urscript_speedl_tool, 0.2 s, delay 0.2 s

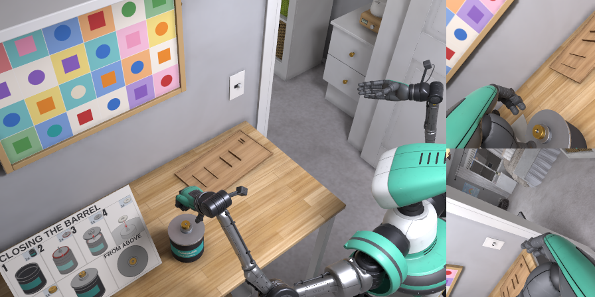R 539 1079 1336, -96 1 -26, -24 39 89, 96, tips 15 -12 123, 21 106 124, 4 106 125, -13 107 122, -28 104 102. L -81 1175 865, -17 98 6, 52 14 -84, 52, tips 15 -13 125, 24 -80 125, 6 -80 125, -10 -41 66, -21 -39 59. Base. Camera 1394, 1 72 69, 100 -1 0

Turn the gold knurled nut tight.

halt
